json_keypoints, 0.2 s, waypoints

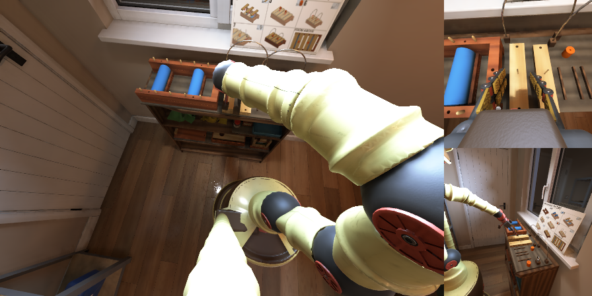R 533 219 100, 63 -1 -77, -2 -100 0, 60. Base. Camera 29 199 628, 36 4 -93, 12 -99 0
{"arm": {"points": [456.8, 220.5, 193.0, 533.7, 258.6, 100.2, 531.7, 179.0, 100.0]}, "base": [0.0, 0.0, 0.000]}

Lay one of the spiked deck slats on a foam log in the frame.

{"arm": {"points": [456.3, 220.6, 181.1, 533.1, 258.7, 88.1, 531.1, 179.0, 88.1]}, "base": [0.1, 0.1, 0.000]}
